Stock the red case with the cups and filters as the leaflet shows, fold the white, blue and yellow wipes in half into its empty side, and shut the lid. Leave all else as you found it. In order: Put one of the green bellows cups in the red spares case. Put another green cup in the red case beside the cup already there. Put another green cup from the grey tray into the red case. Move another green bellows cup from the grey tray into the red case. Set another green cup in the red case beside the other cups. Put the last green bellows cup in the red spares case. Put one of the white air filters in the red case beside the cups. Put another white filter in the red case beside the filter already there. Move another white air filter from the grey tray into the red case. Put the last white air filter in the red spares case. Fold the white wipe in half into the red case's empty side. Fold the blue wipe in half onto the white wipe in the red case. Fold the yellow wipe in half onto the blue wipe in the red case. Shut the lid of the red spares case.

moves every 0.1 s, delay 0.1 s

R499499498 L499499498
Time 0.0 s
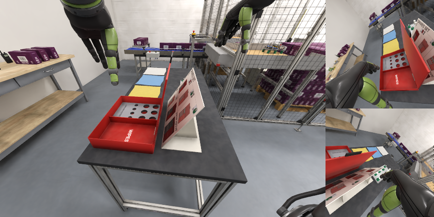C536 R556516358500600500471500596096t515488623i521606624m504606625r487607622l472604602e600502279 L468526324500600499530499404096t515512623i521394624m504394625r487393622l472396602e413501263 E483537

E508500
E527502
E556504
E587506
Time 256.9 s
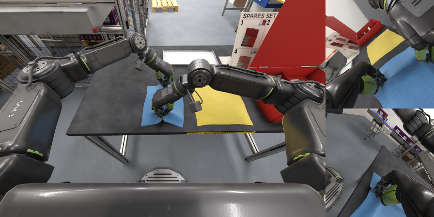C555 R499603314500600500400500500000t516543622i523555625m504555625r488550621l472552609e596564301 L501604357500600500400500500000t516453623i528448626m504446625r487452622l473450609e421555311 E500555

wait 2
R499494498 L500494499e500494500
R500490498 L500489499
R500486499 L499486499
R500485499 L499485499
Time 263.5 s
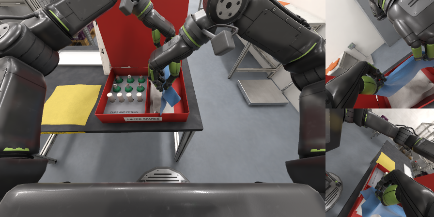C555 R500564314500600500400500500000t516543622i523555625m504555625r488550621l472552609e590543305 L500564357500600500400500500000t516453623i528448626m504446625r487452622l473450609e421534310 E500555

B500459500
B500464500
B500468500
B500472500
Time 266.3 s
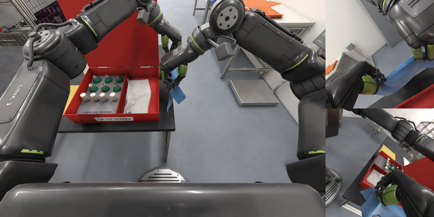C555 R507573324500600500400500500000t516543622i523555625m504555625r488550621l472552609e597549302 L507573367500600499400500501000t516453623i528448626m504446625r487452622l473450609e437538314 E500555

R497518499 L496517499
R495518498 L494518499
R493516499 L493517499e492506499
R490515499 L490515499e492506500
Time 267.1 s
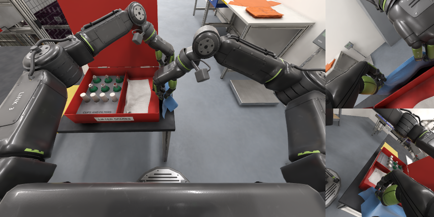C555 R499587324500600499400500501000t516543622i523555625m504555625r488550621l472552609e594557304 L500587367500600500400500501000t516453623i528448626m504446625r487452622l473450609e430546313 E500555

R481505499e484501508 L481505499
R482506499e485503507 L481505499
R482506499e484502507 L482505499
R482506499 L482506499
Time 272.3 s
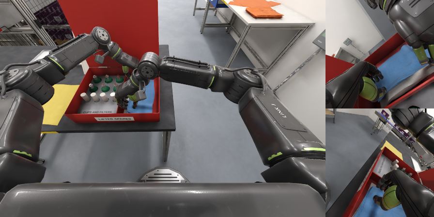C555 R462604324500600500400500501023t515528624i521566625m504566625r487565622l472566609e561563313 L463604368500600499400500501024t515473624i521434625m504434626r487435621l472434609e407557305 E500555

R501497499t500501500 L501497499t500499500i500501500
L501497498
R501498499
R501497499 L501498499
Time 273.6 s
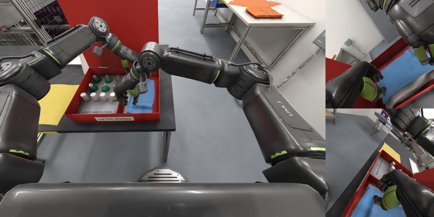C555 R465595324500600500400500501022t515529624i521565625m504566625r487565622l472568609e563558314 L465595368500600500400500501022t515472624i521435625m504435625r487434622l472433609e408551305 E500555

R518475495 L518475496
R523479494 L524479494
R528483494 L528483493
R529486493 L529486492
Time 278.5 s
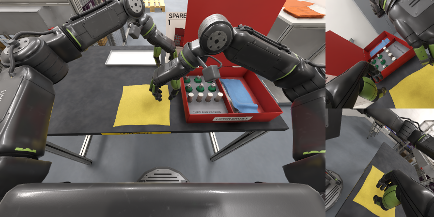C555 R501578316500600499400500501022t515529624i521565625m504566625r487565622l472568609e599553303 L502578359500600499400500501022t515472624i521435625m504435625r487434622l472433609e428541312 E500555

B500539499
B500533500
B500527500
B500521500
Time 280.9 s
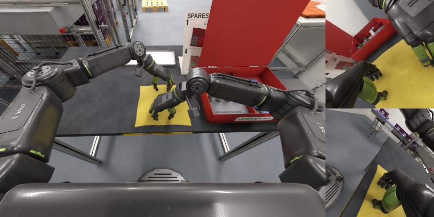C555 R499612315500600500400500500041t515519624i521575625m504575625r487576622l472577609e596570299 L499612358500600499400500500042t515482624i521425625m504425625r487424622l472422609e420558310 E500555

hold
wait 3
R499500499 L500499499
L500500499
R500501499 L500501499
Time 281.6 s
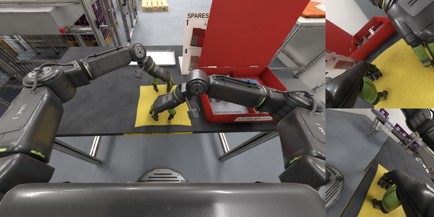C555 R499613315500600500400500500041t515519624i521575625m504575625r487576622l472577609e596571299 L499613358500600500400500500042t515482624i521425625m504425625r487424622l472422609e420559310 E500555

R500501499 L500501499
hold
R500501499
Lt499499500
hold
Rt500506500i500495500m500494500r500493500l500493500 Lt500494500i500506500m500506500r500506500l500505500
Rt500512500i500489500m500488500r500487500l500487500 Lt500488500i500512500m500512500r500512500l500511500
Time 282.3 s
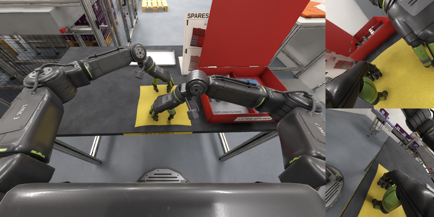C555 R499613315500600500400500500042t515519624i521575625m504575625r487576622l472577609e596571299 L499613358500600500400500500042t515482624i521425625m504425625r487424622l472422609e420559310 E500555

Ri500489500m500488500 Li500512500m500512500r500512500l500511500
Rt500507499i500499500m500498499r500496499l501497500 Lt500495499i500503499m500502499r500505500l500506500
Rt502520495i499493498m501496498r500497499l501498500 Lt501484495i500509497m500505498r500505500l500506500
Rt503531490i499488496m501494497r500497500l500498500 Lt502474491i499514495m501508497r500504500l500505500
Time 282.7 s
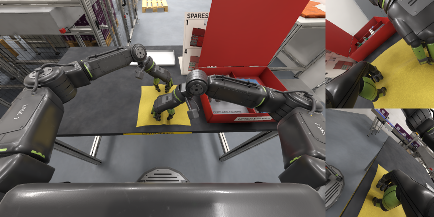C554 R499613315500600500400500500027t515523625i521565625m504565625r487564622l472566609e596571299 L499613358500600500400500500022t515472624i521435625m504435625r487436622l472433610e420559310 E500555

Rt503530490i499486496m500492498 Lt503474491i499515496
R500500499500500500500t502517493i500491497r500498500l500497500 Lt502485494
Rt501509496m500497500r500497500l500497500 L500499499t501491496m500503499r500503500l500503500
Rt501506498i500493499r500497500l500496500 Lt501495498i500506498m500502500r500503500
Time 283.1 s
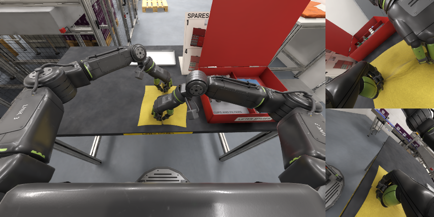C555 R499613315500600500400500500000t517545619i520559623m504559623r487561622l472563609e596571299 L499614358500600500400500500000t516456620i520442623m505441623r487440622l472438610e420559310 E500555

Rt500502500i500495500r500497500 Lt500499500i500504499m500501501r500503500l500503500
Rt500499501i500496500m500499501r500497500l500497500 Lt500502501i500503500m500500501r500502500
Rt499497502i500498500r500497500 Lt500504502i500502500m499499501r500502500l501502500
Rt499496502i500499500m500500501l500498500 Lt500505503i500501501
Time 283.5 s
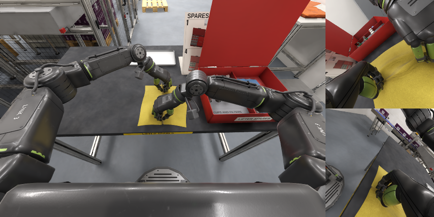C555 R499613315500600500400500500000t517544621i521558624m504558624r487558622l472559609e596571299 L499614358500600500400500500000t516457620i520443624m505442624r487443622l472441610e420559310 E500555

Rr500498500l500498500 Ll500502500
Lr500501500
Rt500499501 Lm500501500r500502500l500502500
Rt500498501r500499500l500499500
Rt500504499i500497499m500498500 Lt500495498i500503499m500502500
R500500499t501513495i500491498m500495499 Lt501486495i500508498m501505499r500501500
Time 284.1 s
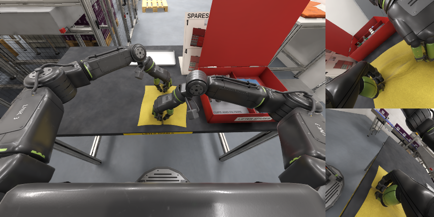C555 R499613315500600500400500500003t516540623i521558624m504558624r487554622l472556609e596571299 L499613358500600500400500500003t516461623i520444624m504442624r487446622l472445610e420559310 E500555

Rt503523489i500486495m500493497r500499500 Lt502477490i500513495m501507498
Rm500493497l500499500 Lt503478490r500501500l500501500
R501500498t503522490i499486495r500498500l500498500 Lt503478489i499514494m500506497r500502500l500502500
L500499498t502478489
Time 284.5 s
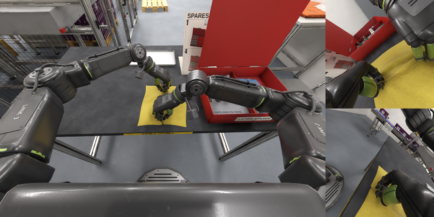C555 R499613315500600500400500500000t516543622i522556624m504555624r487553622l472555609e596571299 L499613358500600500400500500000t516458622i522444625m505446624r487447622l472445610e420559310 E500555

Rm501494498 Li498515494
R500500498t502522489i499485494m501493498r500498500l500499500 L500499499t502478489m500505498l500501500
R500499499i499484494l500499500 Lr500501500
Rt502523489m500493497l500498500 Lt503477489
L500498500
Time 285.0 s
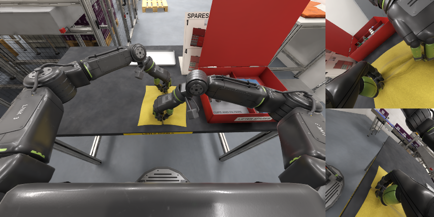C555 R499613315500600500400500500000t516543623i522556625m504554625r487551622l472553609e596571299 L499613358500600500400500500000t515458622i521444625m504447623r487450622l472447610e420559310 E500555

Rm500493497r500499500 Li499516493
Rt502524488i498484493 Ll500501500
R500499498
Rm501493496r500499499l500499500 Lm501505498
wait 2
R500498499m500493497 L500497499
R500496499 L500495499
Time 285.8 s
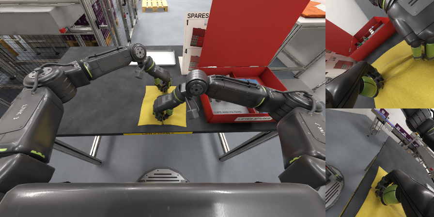C555 R499613315500600500400500500000t516543623i521556625m504554625r487550621l472551609e596571299 L499613358500600500400500500000t515457622i520444625m504448623r487450622l472448610e420559310 E500555

R500494499 L500494499
R500493499 L499494499
R500493499 L499492499
R500492499 L500491499
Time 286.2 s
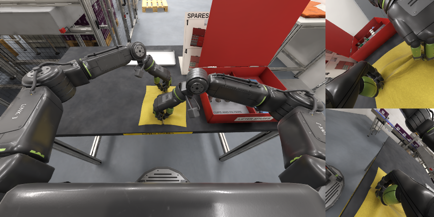C555 R499611315500600500400500500000t516543623i521556625m504553625r487550621l472551609e596570299 L499611358500600500400500500000t515457622i520444625m504448623r487450622l472448610e420558310 E500555

R500491498 L500491499
R499490498 L500491499
R499489499 L500489499
R500488499 L500488499
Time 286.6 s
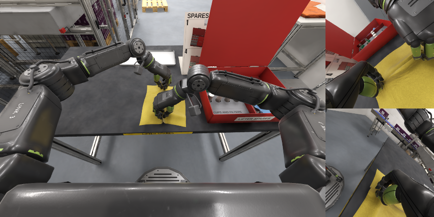C555 R499608315500600500400500500000t516544623i521556625m504553625r487550621l472551609e596569300 L499608358500600500400500500000t515457622i520444625m504448623r487450622l472448610e419557310 E500555

R500488499 L500488499
R500488499i499483493e498491503 L500488499
R499489499 L499489499
R500491499 L499490499
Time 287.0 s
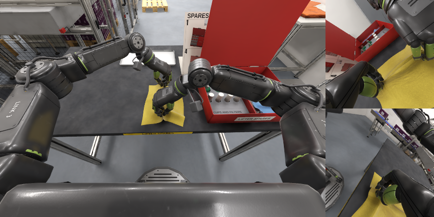C555 R499603315500600500400500500000t516544623i522556625m504553625r487550621l472551609e596566301 L499603358500600500400500500000t515457622i520444625m504448623r487450622l472448610e419555310 E500555

R500494498
Rr500499500
R500499499
hold
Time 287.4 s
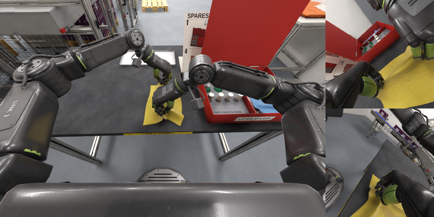C555 R499600315500600500400500500000t516544623i523555625m504553625r487549621l472551609e596564301 L499601358500600500400500500000t515457622i520444625m504448623r487450622l472448610e419554310 E500555

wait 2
R500495499 L500494499
R500490499 L500490499e503493502
R499487498 L500486499e501490501
R499486498 L500486499
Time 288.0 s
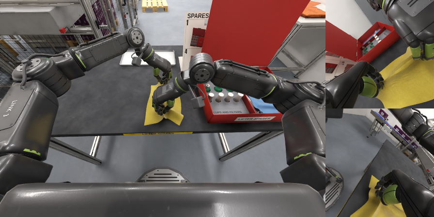C555 R499599315500600500400500500000t516544623i523555625m504553625r487549621l472551609e596564301 L499599358500600500400500500000t515457622i520444625m504448623r487450622l472448610e419553310 E500555

R500484498 L500484499
R500480499 L500480500
R499480499 L500480499
R499479499 L500479499
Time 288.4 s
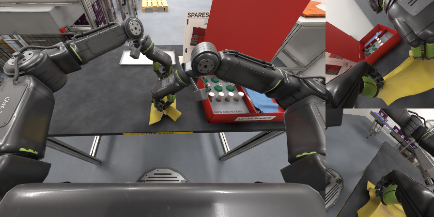C555 R499591315500600500400500500000t516544623i523555625m504553625r487549621l472551609e595560303 L499591358500600500400500500000t515457622i520444625m504448623r487450622l472448610e419548311 E500555

R499477498 L500477499
R500477498e499485502 L500476499
R500477498 L500476499
R500477499 L500476499
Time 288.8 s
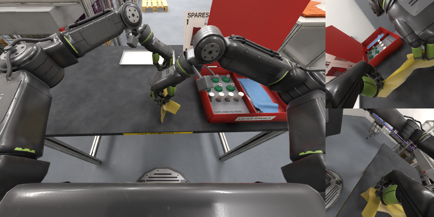C555 R499582315500600500400500500000t516544623i523555625m504553625r487549621l472551609e594555304 L499583358500600500400500500000t515457622i520444625m504448623r487450622l472448610e420544311 E500555

R499477499 L500478499
R499478498 L499478499
R499479498 L499479499
R500481498 L500481499
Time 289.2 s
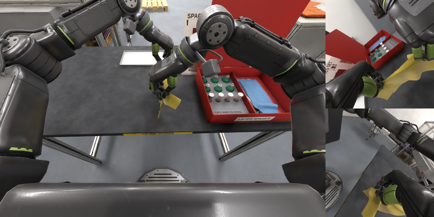C555 R499573315500600500400500500000t516544623i523555625m504553625r487549621l472551609e593550305 L499573358500600500400500499000t515457622i520444625m504448623r487450622l472448610e421540311 E500555

R500483499 L500483499
R500485499 L500485499e505489500
R499487498 L500486499
R499489498 L500488499
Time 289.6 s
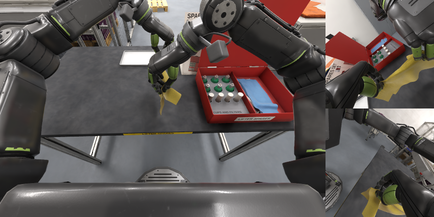C555 R499566315500600500400500500000t516544623i523555625m504553625r487549621l472551609e592546306 L499566358500600500400500499000t515457622i520444625m504448623r487450622l472448610e423535310 E500555

R500493499
R500497499
hold
hold
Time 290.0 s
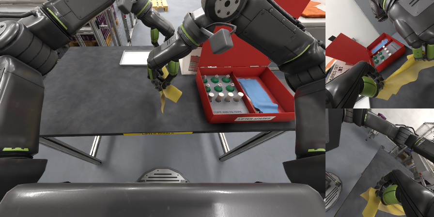C555 R499563315500600500400500500000t516544623i523555625m504553625r487549621l472551609e591544306 L499563358500600500400500499000t515457622i520444625m504448623r487450622l472448610e423534310 E500555

hold
hold
hold
hold
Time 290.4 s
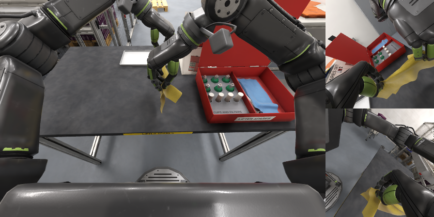C555 R499563315500600500400500500000t516544623i523555625m504553625r487549621l472551609e591544306 L499563358500600500400500499000t515457622i520444625m504448623r487450622l472448610e423534310 E500555

hold
B500496500
B500490500
B500484500
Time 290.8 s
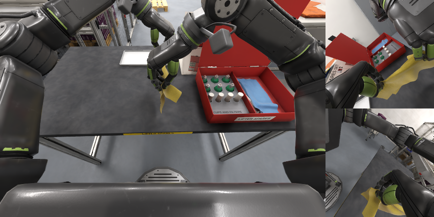C555 R499563315500600500400500500000t516544623i523555625m504553625r487549621l472551609e592544306 L499563358500600500400500499000t515457622i520444625m504448623r487450622l472448610e424534310 E500555

B500477500
B500471500
B500465500
L501498499 B500460500
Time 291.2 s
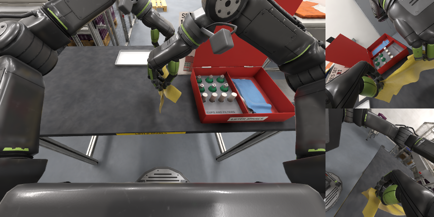C555 R499563315500600500400500500000t516544623i523555625m504553625r487549621l472551609e592544306 L499563358500600500400500499000t515457622i520444625m504448623r487450622l472448610e424534310 E500555

B500455500
B500450500
B500445500
B500442500
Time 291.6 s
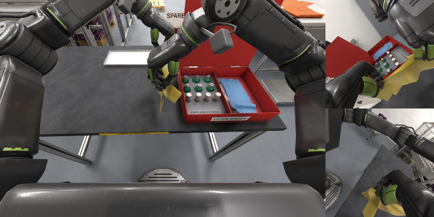C555 R499563315500600500400500500000t516544623i523555625m504553625r487549621l472551609e592544306 L499563358500600500400500499000t515457622i520444625m504448623r487450622l472448610e424533310 E500555

B500440500
B500437500
B499434500
B499433500
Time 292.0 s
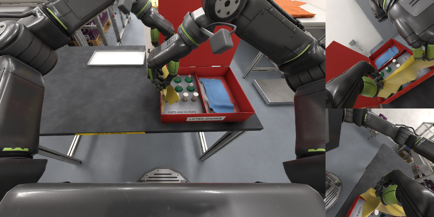C555 R499563315500600500400500500000t516544623i523555625m504553625r487549621l472551609e591544306 L499563358500600500400500499000t515457622i520444625m504448623r487450622l472448610e423534310 E500555

B500433500
B500432500
B500433501
B500434501
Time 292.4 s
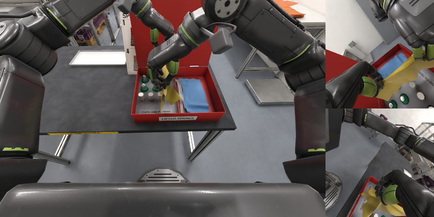C555 R499563315500600500400500500000t516544623i523555625m504553625r487549621l472551609e591544306 L499563358500600500400500499000t515457622i520444625m504448623r487450622l472448610e423534310 E500555

B500436500
B500438500
B500441500
B500445500
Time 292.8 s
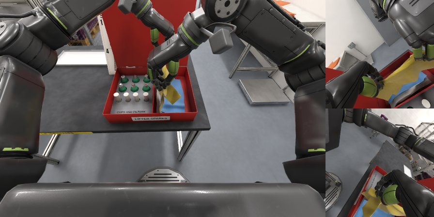C555 R499563315500600500400500500000t516544623i523555625m504553625r487549621l472551609e591544306 L499563358500600500400500499000t515457622i520444625m504448623r487450622l472448610e423534310 E500555

B500450500
B500454500
B500459500
B500464500
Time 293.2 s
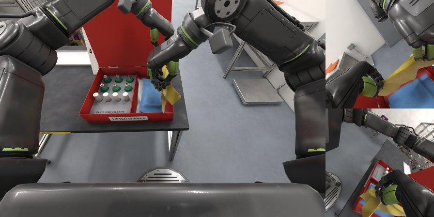C555 R499563315500600500400500500000t516544623i523555625m504553625r487549621l472551609e590544306 L499563358500600500400500499000t515457622i520444625m504448623r487450622l472448610e423534310 E500555

B500470500
B500476500
B500483500
B500489500
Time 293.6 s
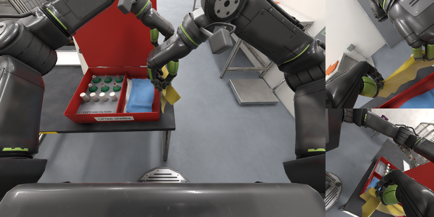C555 R498563315500600500400500500000t516544623i523555625m504553625r487549621l472551609e590544306 L498563358500600500400500499000t515457622i520444625m504448623r487450622l472448610e422534310 E500555

hold
hold
hold
hold
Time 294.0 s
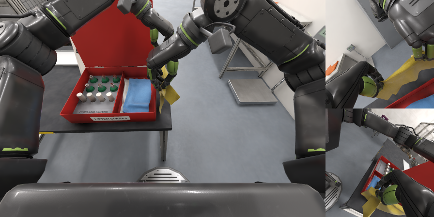C555 R498563315500600500400500500000t516544623i523555625m504553625r487549621l472551609e590544306 L498563358500600500400500499000t515457622i520444625m504448623r487450622l472448610e423534310 E500555

hold
hold
hold
hold
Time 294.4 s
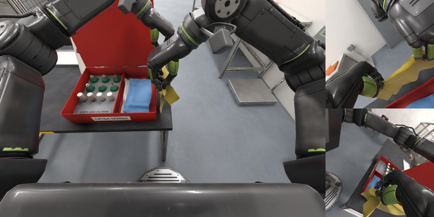C555 R499563315500600500400500500000t516544623i523555625m504553625r487549621l472551609e591544306 L499563358500600500400500499000t515457622i520444625m504448623r487450622l472448610e423534310 E500555

hold
R500500500 L500500500
R503502505 L503502505
R507505511 L507505511
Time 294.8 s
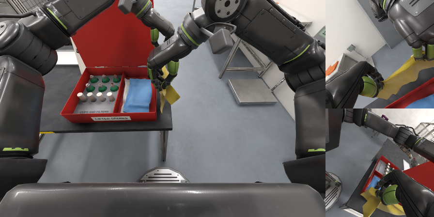C555 R499563315500600500400500500000t516544623i523555625m504553625r487549621l472551609e591545306 L499563358500600500400500499000t515457622i520444625m504448623r487450622l472448610e424534310 E500555

R509507514 L509508514
R509509514 L509509515
R507512512 L507511513
R505514510 L505514511500501500500
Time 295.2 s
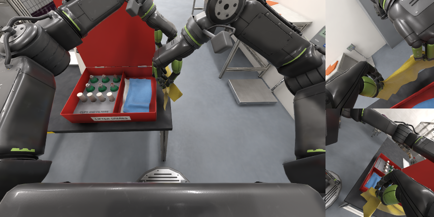C555 R502567321500600500400500500000t516544623i523555625m504553625r487549621l472551609e593547305 L502567364500600500400500499000t515457622i520444625m504448623r487450622l472448610e430535312 E500555

R502516506 L503516506
R500518502 L500518502501500500500
R498520499 L498519500
R496520498 L496519499
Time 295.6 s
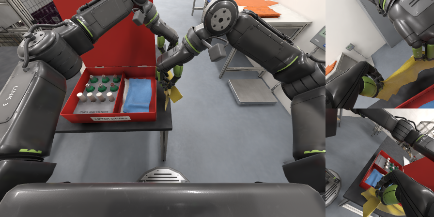C555 R504574324500600500400500500000t516544623i523555625m504553625r487549621l472551609e594552304 L504574367500600500400500500000t515457622i520444625m504448623r487450622l472448610e434539313 E500555

R494519498 L494519499
R492517499 L492517500e494507500
R488515499 L488515499
R484511499 L484510499
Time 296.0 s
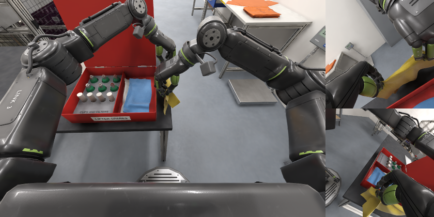C555 R502582324500600500400500500000t516544623i523555625m504553625r487549621l472551609e593557304 L502583367500600500400500500000t515457622i520444625m504448623r487450622l472448610e431544313 E500555

R481508498e486501507 L481508499
R480507498e486500507 L481507499
R480506499 L481507499
R480506499 L480506500
